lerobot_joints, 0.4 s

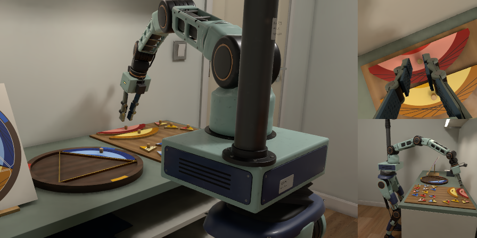R joints 22 69 -6 46 17 44 -26, 758 -292 76, 39 -4 -92, -13 -99 -1, 24. Torso joints 398. Base. Camera -412 671 410, 66 -72 -22, -73 -68 4
{"j1.pos": 22.1, "j2.pos": 68.9, "j3.pos": -5.8, "j4.pos": 46.1, "j5.pos": 17.2, "j6.pos": 44.1, "j7.pos": -25.8, "grip.pos": 17, "t1.pos": 398.1, "forward.pos": 0.0, "left.pos": 0.0, "turn_left.pos": 0.0}

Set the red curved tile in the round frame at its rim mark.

{"j1.pos": 22.1, "j2.pos": 69.1, "j3.pos": -5.8, "j4.pos": 46.1, "j5.pos": 17.1, "j6.pos": 43.5, "j7.pos": -25.9, "grip.pos": 17, "t1.pos": 398.1, "forward.pos": -0.1, "left.pos": -0.1, "turn_left.pos": 0.0}
